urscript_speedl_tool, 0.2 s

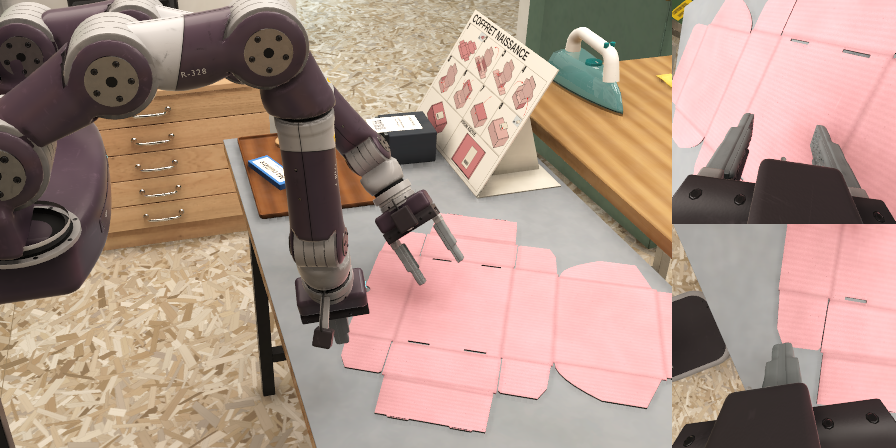R -6 758 948, 11 93 35, 99 -14 6, 0. L 158 763 1126, 52 71 -47, -82 56 -6, 64. Base. Camera 1632, -1 52 86, 100 2 0

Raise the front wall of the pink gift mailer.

speedl(in_tool([0.000, -0.002, -0.001, 0.00, 0.00, 0.00]), a=5) # right
rq_move(255) # right
speedl(in_tool([0.000, 0.000, 0.000, 0.00, 0.00, 0.00]), a=5) # left
rq_move(81) # left
set_base([0.000, 0.000, 0.00])
